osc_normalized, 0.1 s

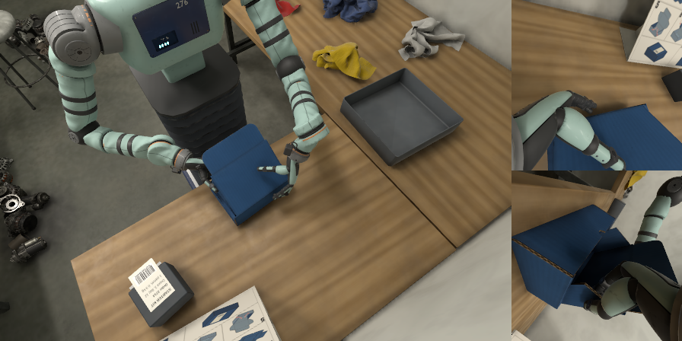R 428 -111 954, 96 -5 -27, 7 99 7, 0, tips 12 28 104, 18 37 104, 4 43 102. L 495 15 950, -40 -78 -48, -72 -5 69, 81, tips 12 11 103, 18 -89 104, 3 -89 105. Base. Camera 791 -159 1710, -41 19 -89, 53 84 -6

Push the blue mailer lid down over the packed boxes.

[0.000, 0.000, 0.000, 0.000, 0.000, 0.000, 1.00, 0.000, 0.000, 0.000, 0.000, 0.000, 0.000, 0.000, 0.000, 0.000, -0.014, -0.015, -0.022, -0.025, 0.020, 0.019, -1.00, 0.000, 0.000, 0.000, 0.000, 0.000, 0.000, 0.000, 0.000, 0.000, 0.000, 0.000, 0.000]
